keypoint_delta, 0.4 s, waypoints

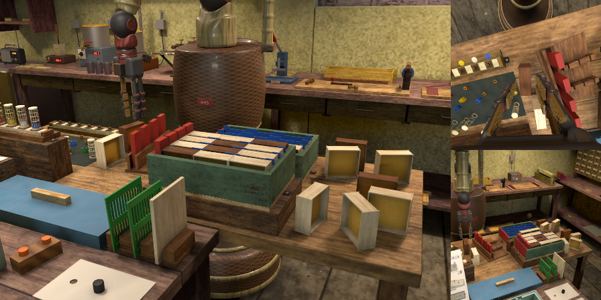R -313 345 1307, 0 100 0, 81 0 -58, 46. Base. Camera 1211, -1 35 94, 100 2 0

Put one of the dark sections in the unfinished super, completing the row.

R499529501502500501501500501 B500500500
